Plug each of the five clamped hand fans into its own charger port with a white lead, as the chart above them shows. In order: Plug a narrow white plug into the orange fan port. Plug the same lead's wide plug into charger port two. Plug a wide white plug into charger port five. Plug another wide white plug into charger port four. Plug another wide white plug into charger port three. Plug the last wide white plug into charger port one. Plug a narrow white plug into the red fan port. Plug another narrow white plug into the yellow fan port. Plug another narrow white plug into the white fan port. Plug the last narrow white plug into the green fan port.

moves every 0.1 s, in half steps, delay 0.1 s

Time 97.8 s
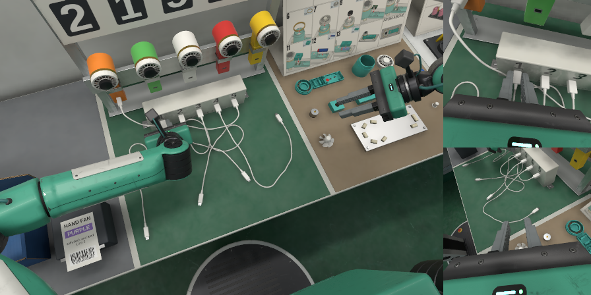C568 R578643334423564500500500600027e689611271 L465674338472563573593500536015e403612254

hold
L501498493500500500512
hold
hold
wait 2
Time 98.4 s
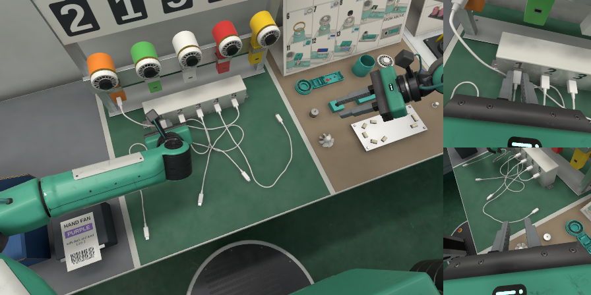C568 R578643334423564500500500600027e689611271 L465674337472562573593500536015e402612254

hold
L499498498
hold
R486500494500496500496 L500488491500502500500
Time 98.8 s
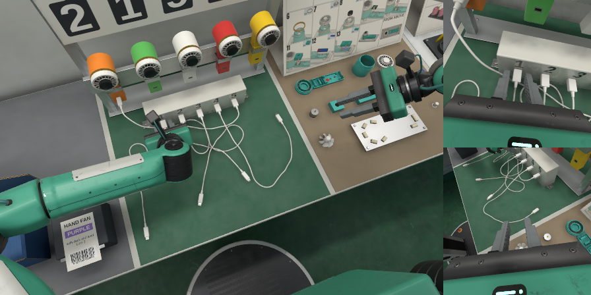C568 R578642334423564500500500600027e689611271 L465674337472563573593500536027e402612254

R464502482500488500500 L501468475497504499500e492474488
R443504470500478500500 L497456462495512498500e475460468
R429506464500468500500 L485456452489522496500
R421508461502464499500 L475462448487530495500
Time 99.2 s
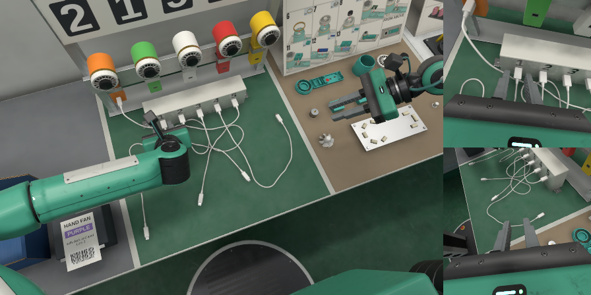C568 R569644330424564490487500599023e684613281 L465667331477565572596501529027e397605246

R419508462502462499500 L468470449487534495500
R422508463500462500500 L466474450488534497500
R422508463500462500500 L465476450488534499500
R422508463500462500500e427494582 L464476449491536500500e468474402
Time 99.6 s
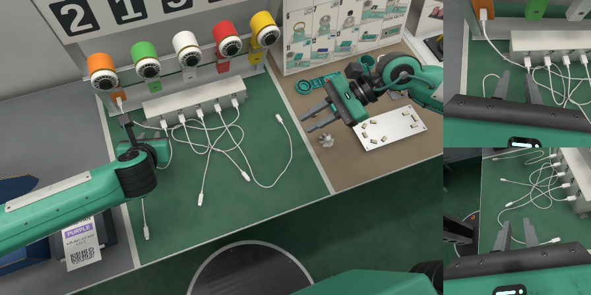C568 R553646323429564472463500593023e675614294 L459661321494572569600500508027e388601230

R423508462500464500500e421492581 L463476447493536499500e471482399
R423506462500464500500e414502575 L463476447493536499500e477494402
R423508462500464500500e408508572 L463476447496536500500e481502402
R422510463501462502500e401510566 L463476447502538499500e486512398
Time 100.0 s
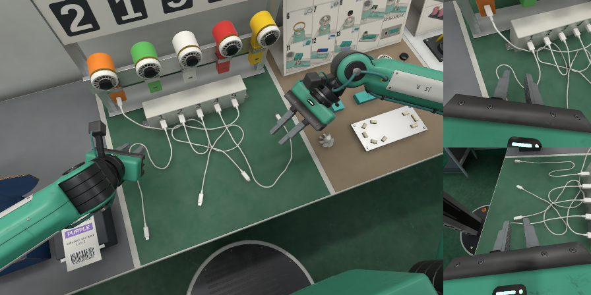C568 R536648315440564452438500578023e658614312 L451657310513576564598500481027e382597208

R423508462501462502500e393510563 L463476447504538498500e490520402
R424508463500464500500e388510553 L463474447505536497500e497522408
R424508463500464500500e388510548 L463476447507536496500e501532415
R424510463500462500500e381512538 L466476448508536494500e505532420
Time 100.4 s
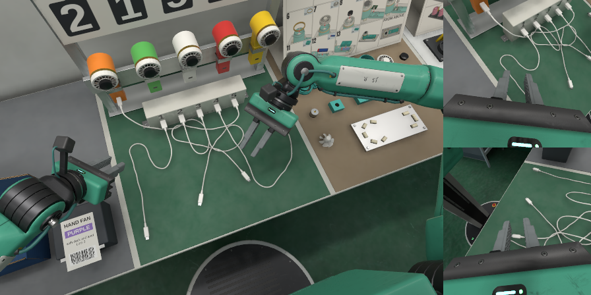C568 R516650306459564436416500554023e628616327 L441651297533574559587500452027e380604180

R424510463500462500500e377512531 L466478448508536494500e507528428
R428520466501464502500e379518521 L466476450510534493500
R433534468501464502500e379522512 L470476452509532491500
R447552473500468500500e397528503 L474478455507524492500
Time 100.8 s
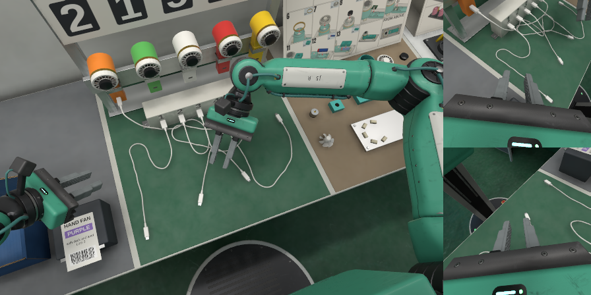C568 R500655298479564426404500528023e602620332 L433646286551567553572500431027e382610165

R466568481500476500500e428534498 L476480460505516496500
R486570489501486502500 L484486472502508499500
R498558496
R503536501
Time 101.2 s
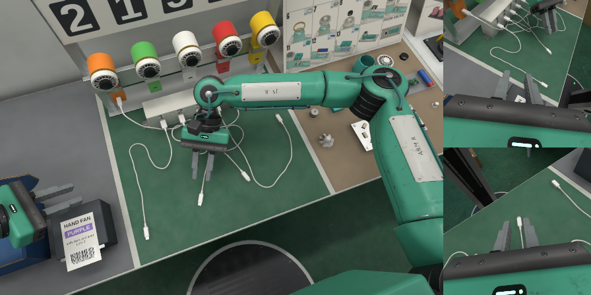C568 R493667294491564424401500512023e591626332 L428643279559564550565500424027e384612159

R503516501
hold
L501498497
hold
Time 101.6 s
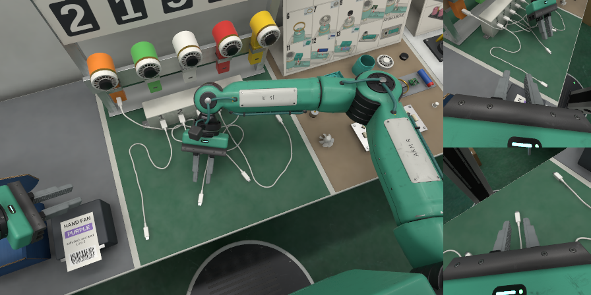C568 R493673295490564424401500512023e591628331 L428643279558564550565500424027e384612159

hold
hold
R504498500 L507496501
R506498499
hold
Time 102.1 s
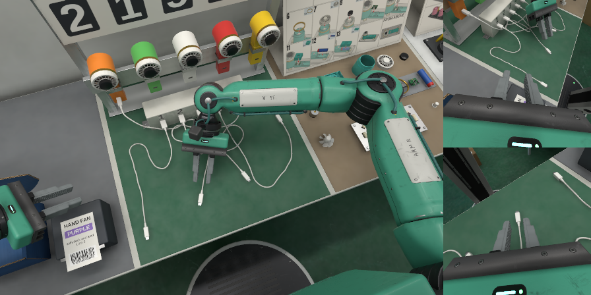C568 R493672295490564424401500512023e591628331 L428643279558564550565500424027e384612159

hold
R502498499
R501500497
R500508482
R499520465
R497528462
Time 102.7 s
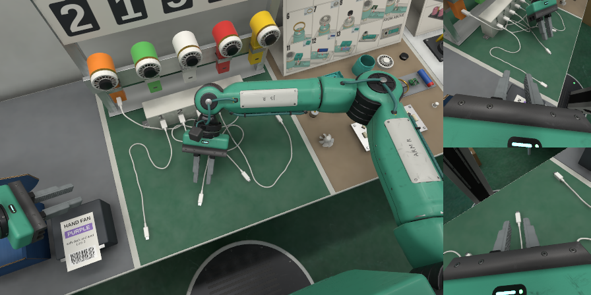C568 R493674292490564424401500512023e591630331 L428643279558564550565500424027e383612160

R496530469
R498528479
R501524488
R502520495
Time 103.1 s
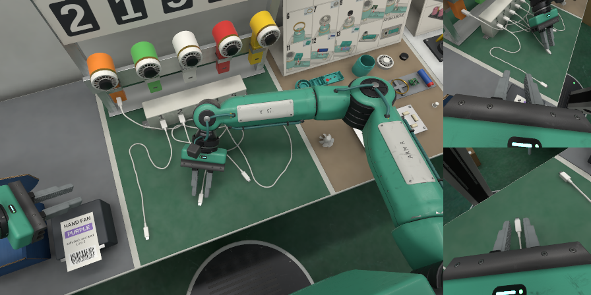C568 R492680287490564424401500512023e590633331 L428643279558564550565500424027e383612160

R503514496
R502508499
R502502499
hold
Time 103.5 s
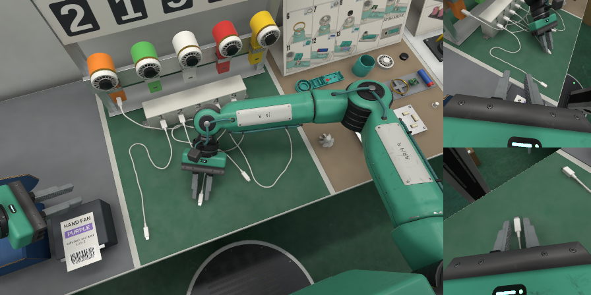C568 R492684286490564424401500512023e590635330 L428643279558564550565500424027e383612160

R504498498500500500477
hold
R502498499
hold
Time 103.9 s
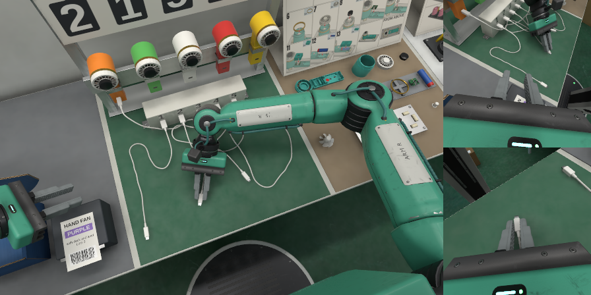C568 R492684286490564424401500512011e590635330 L428643279558564550565500424027e383612160

hold
hold
R502478499500502500500
R502456499500506500500e507474505
R503444501500516500500e521466507
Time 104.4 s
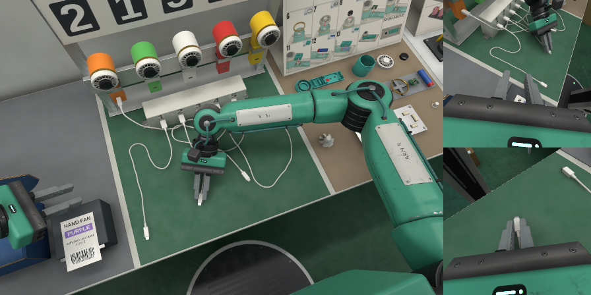C568 R492681286490564424401500514011e591632331 L428643279558564550565500424027e383612160

R503442501500526500500
R503446505500534500500
R504454507500536500500
R504460513498538501500
